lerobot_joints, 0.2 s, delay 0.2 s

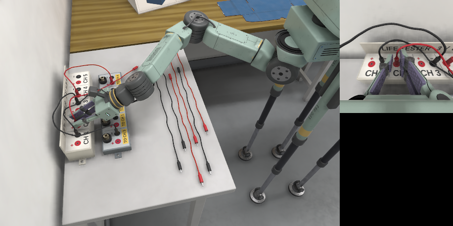R joints 35 101 -90 93 -136 58 71, 971 131 87, 88 7 -47, 8 -100 0, 17. Torso joints 570. Base. Camera 728 667 772, -7 -61 -79, -99 12 0
{"j1.pos": 35.0, "j2.pos": 100.9, "j3.pos": -89.8, "j4.pos": 93.2, "j5.pos": -135.5, "j6.pos": 58.1, "j7.pos": 71.3, "grip.pos": 14, "t1.pos": 569.9, "forward.pos": 0.0, "left.pos": 0.0, "turn_left.pos": 0.0}

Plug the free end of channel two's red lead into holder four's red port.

{"j1.pos": 41.7, "j2.pos": 104.3, "j3.pos": -85.5, "j4.pos": 96.0, "j5.pos": -121.3, "j6.pos": 56.0, "j7.pos": 59.4, "grip.pos": 17, "t1.pos": 570.1, "forward.pos": 0.0, "left.pos": 0.1, "turn_left.pos": 0.0}
